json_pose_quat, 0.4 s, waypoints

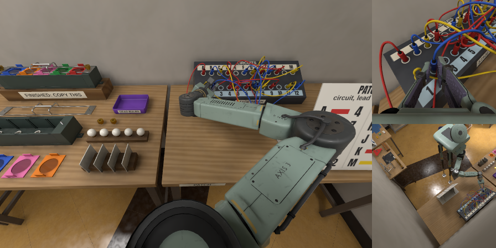R 845 -153 925, 83 -52 -22, -56 -74 -37, 15. Base. Head -2 47. Camera 234 -3 1312, 68 -2 -73, -3 -100 0
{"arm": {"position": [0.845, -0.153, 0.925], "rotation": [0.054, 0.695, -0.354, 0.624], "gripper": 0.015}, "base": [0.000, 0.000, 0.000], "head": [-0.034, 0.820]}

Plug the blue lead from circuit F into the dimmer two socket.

{"arm": {"position": [0.846, -0.153, 0.923], "rotation": [0.051, 0.702, -0.355, 0.615], "gripper": 0.000}}
